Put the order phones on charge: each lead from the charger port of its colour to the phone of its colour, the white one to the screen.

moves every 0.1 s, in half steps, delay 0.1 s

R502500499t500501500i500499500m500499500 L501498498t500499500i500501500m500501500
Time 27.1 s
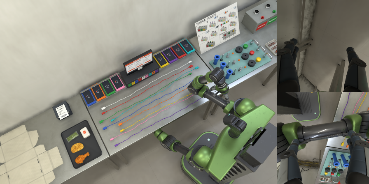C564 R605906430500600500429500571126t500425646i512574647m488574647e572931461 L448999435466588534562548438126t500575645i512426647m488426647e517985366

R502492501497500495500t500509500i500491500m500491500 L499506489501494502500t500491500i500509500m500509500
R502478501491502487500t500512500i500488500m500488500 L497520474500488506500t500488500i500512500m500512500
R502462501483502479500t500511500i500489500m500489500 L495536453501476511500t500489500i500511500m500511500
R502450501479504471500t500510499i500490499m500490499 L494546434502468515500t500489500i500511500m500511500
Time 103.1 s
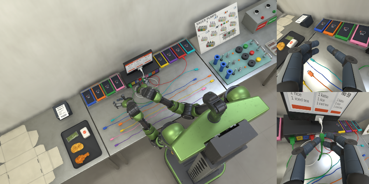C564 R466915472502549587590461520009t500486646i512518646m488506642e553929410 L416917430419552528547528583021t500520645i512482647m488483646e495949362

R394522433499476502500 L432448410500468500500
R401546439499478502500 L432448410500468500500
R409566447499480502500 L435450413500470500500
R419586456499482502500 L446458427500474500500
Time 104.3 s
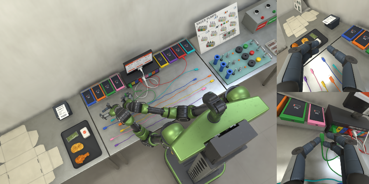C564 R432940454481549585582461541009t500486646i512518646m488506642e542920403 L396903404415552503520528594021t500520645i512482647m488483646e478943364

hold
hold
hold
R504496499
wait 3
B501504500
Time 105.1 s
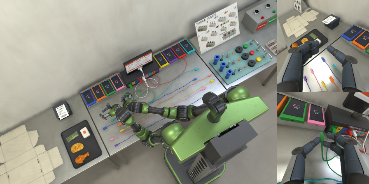C564 R433939454481549585582461541009t500486646i512518646m488506642e542920403 L396903404415552503520528594021t500520645i512482647m488483646e479943364

B502515500
B504529500
B506540500
B507544500
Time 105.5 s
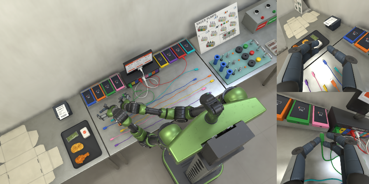C564 R426939452481549585583461541009t500486646i512518646m488506642e537920401 L389902401414552503520528594021t500520645i512482647m488483646e473943362

B506542500
R504496501 B505532500
B503516500
hold
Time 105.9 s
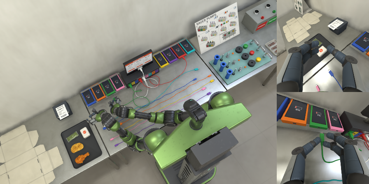C564 R408940445482549585582460541009t500486646i512518646m488506642e520920395 L371904395415553503521527594021t500520645i512482647m488483646e456943356

hold
hold
R497500495500500500500
hold
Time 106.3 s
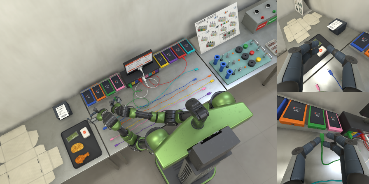C564 R410939446481549585583461541009t500486646i512518646m488506642e519920395 L374902396415552503520528594021t500520645i512482647m488483646e455943356

hold
R504498501
hold
hold
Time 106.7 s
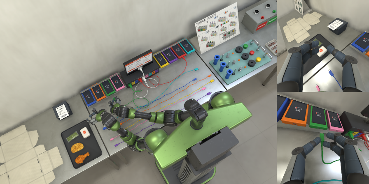C564 R409939446481549585583461541009t500486646i512518646m488506642e519920395 L373903396415552503520528594021t500520645i512482647m488483646e455943356

hold
hold
hold
R494514515
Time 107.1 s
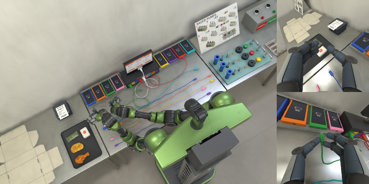C564 R409939446481549585583461541009t500486646i512518646m488506642e519920395 L373903396415552503520528594021t500520645i512482647m488483646e455943356

R485532531
R480542540
R483542537
R489526524
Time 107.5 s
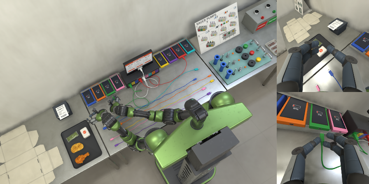C564 R406945451482549585583461540009t500486646i512518646m488506642e517917397 L373903396415552503520528594021t500520645i512482647m488483646e455943356

hold
hold
hold
hold
R500498508499494504500
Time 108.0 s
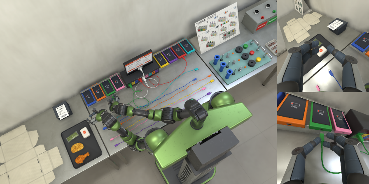C564 R405948453481549585583461541009t500486646i512518646m488506642e516915399 L373903396415552503520528594021t500520645i512482647m488483646e455943356

R500496515498488508500
R499496518498490508500
R499496512
R498496508
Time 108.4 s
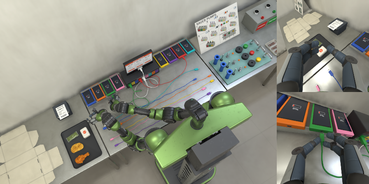C564 R404947456475549583582464545009t500486646i512518646m488506642e518917400 L373903396415552503520528594021t500520645i512482647m488483646e455943356

R499498504
R501498504
R504498507
R504498509
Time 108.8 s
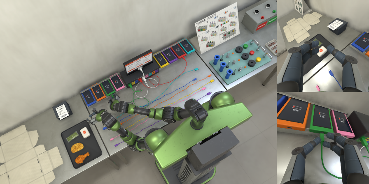C564 R404947456475549583582464545009t500486646i512518646m488506642e517917401 L373903396415552503520528594021t500520645i512482647m488483646e455943356

R503500511
hold
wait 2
R501498511
R500498516
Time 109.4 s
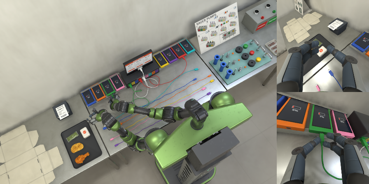C564 R404947457475550583582465546009t500486646i512518646m488506642e517917401 L373903396415552503520528594021t500520645i512482647m488483646e455943356

R498500520
R496500522
hold
hold
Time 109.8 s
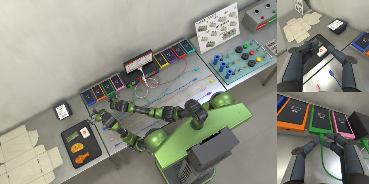C564 R403947458475550583582465546009t500486647i512518646m488506641e517916402 L373903395415552503520528594021t500520645i512482647m488483646e455943356

hold
R502500507t500511496m500480487
R502498501t500504499m500493497
R502498499t500499500i500501500m500501500
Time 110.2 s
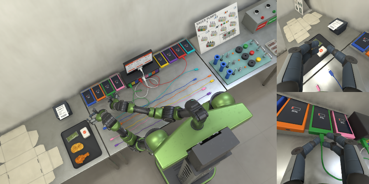C564 R403947458475550583582465546009t500485647i512518646m488506641e517916402 L373903396415552503520528594021t500520645i512482647m488483646e455943356

R505496497t500498500i500503500m500502500
R511480491t500496500i500504500m500503500
R520460481t500498500i500501500
R547444472501508502500i500498500m500501500
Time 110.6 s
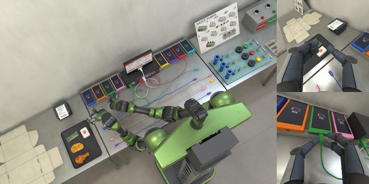C564 R404946457475549583582464545015t500482647i512520646m488508641e517917402 L373903396415552503521528594021t500520645i512482647m488483646e455943356

R575440471501516502500t500497499m500502501
R600442476501526502500t500498499m500505503
R611448481500530500500t500499499m500507504
R618458494500534500500m500507503
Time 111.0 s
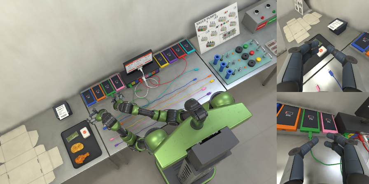C564 R417936453482549585586466537018t500480646i512518646m488511643e523924398 L373903396415552503520528594021t500520645i512482647m488483646e455943356

R623468508500538500500m500505502 L504500501500498500500
R624480525502542501500t500501500 L515512506500492500500
R623488535502542501500m500502501 L525530513500482500500
R623496543501544502500 L539548523498472499500
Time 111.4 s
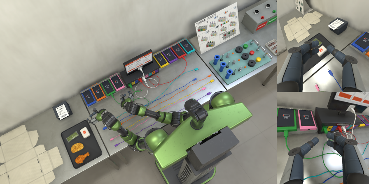C564 R438930454501549587592466518020t500480646i512518646m488517646e531932396 L374904396415552501518528594021t500520645i512482647m488483646e456943356

R622498547501544502500 L550562531498462499500
R620500546501544502500 L555570534498458501500
R620500546502542501500 L557572535498456501500
R620500546502542501500 L557572535498456501500
